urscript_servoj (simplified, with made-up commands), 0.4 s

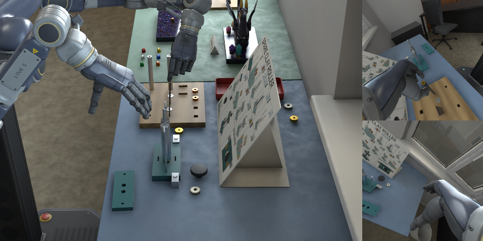R joints 93 93 -40 90 95 -103 1, 361 -471 386, 0 0 -100, 100 0 0, 96, tips 15 -12 123, 21 106 124, 4 106 125, -13 107 122, -28 104 102. L joints 29 79 -75 73 114 -88 -43, 450 48 172, -31 1 -95, 7 100 -2, 17, tips 15 -24 124, 15 -69 125, 6 -44 74, -10 -40 66, -22 -39 60. Torso joints 544. Base. Camera 531 -1569 1100, -3 83 -56, 100 1 -3
right: servoj([1.6305, 1.6313, -0.7030, 1.5768, 1.6592, -1.7899, 0.0148])
right: rq_move(0)
right: set_thumb([0.015, -0.012, 0.123])
right: set_index([0.021, 0.106, 0.124])
right: set_middle([0.004, 0.106, 0.125])
right: set_ring([-0.013, 0.107, 0.122])
right: set_little([-0.028, 0.104, 0.102])
left: servoj([0.5046, 1.3753, -1.3065, 1.2805, 1.9961, -1.5378, -0.7520])
left: rq_move(210)
left: set_thumb([0.015, -0.024, 0.124])
left: set_index([0.015, -0.069, 0.125])
left: set_middle([0.006, -0.044, 0.074])
left: set_ring([-0.010, -0.040, 0.066])
left: set_little([-0.022, -0.039, 0.060])
set_torso([0.544])
set_base([0.000, 0.000, 0.0000])

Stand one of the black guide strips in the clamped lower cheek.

left: servoj([0.5251, 1.3521, -1.3174, 1.3028, 1.9703, -1.5019, -0.7235])
left: rq_move(209)
left: set_thumb([0.015, -0.024, 0.125])
left: set_middle([0.006, -0.043, 0.074])
left: set_ring([-0.010, -0.041, 0.066])
left: set_little([-0.021, -0.039, 0.060])
set_base([0.000, 0.000, -0.0001])
